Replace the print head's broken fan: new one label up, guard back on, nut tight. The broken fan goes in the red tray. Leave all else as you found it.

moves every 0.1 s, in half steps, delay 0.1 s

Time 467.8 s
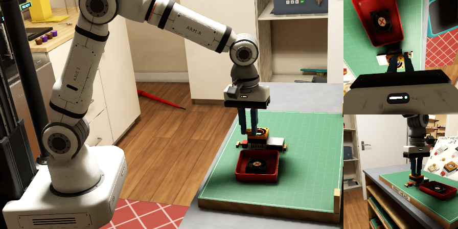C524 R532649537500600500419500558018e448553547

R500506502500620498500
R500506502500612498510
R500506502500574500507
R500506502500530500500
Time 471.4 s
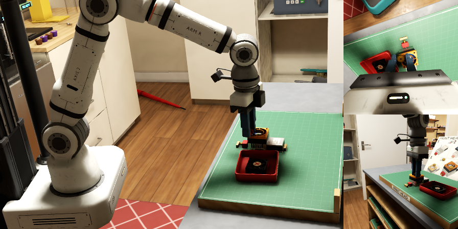C524 R532650537500600500538500592025e448553547

hold
R500502500500500500475
hold
hold
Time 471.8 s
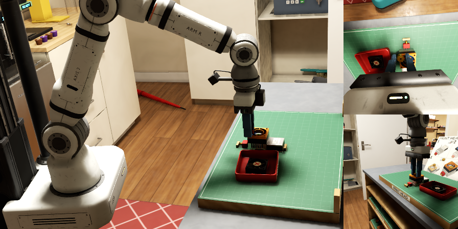C524 R532649537500600500533500594021e448553547

hold
hold
hold
R500502500500546500500
R500502500500594498500
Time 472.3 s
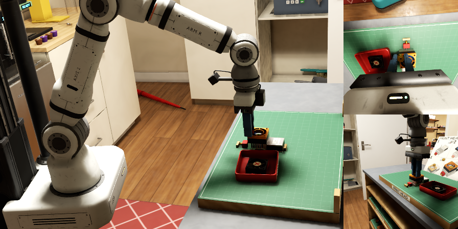C524 R532649537500600500535500594018e448553547

R500502500500616498500
R500502500500618500500
R500502500500618500500
R500502500500618500500
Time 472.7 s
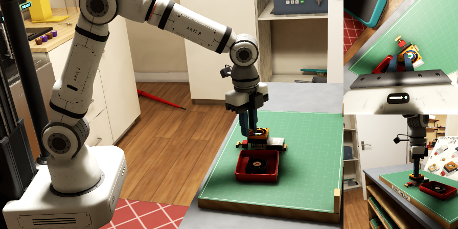C524 R532649537500600500592500539018e448553547

R500502500500618500500
R498502500500618498500
R498502500500618498500
R498502500500618500500
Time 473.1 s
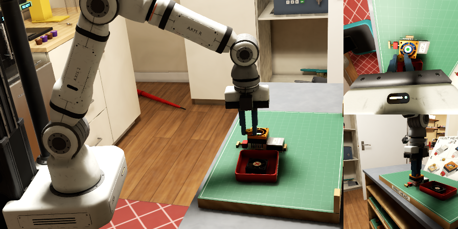C524 R532649537500600500591500458018e447553547

R500502500500618500500
R500502500500618500500
R498502500500618500500
R498502500500618500500
